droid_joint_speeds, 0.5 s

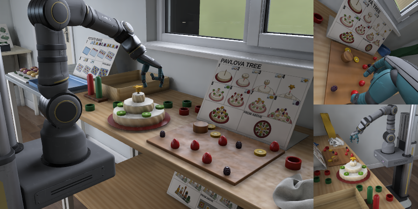R joints 8 -6 23 117 -37 59 73, 428 11 216, -8 -8 -99, 73 -68 0, 28, tips 13 11 105, 13 67 105, 5 36 62. Torso joints 469. Base. Camera -300 -832 515, 63 71 -32, 75 -67 -1

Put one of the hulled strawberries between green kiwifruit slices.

[0.22, 0.25, -0.20, 0.20, -0.30, -0.16, 0.45, 0.66, 0.000, 0.000, 0.000, 0.000, 0.000, 0.000, 0.000, 0.000, 0.000, 0.000, 0.000, 0.000, 0.000]
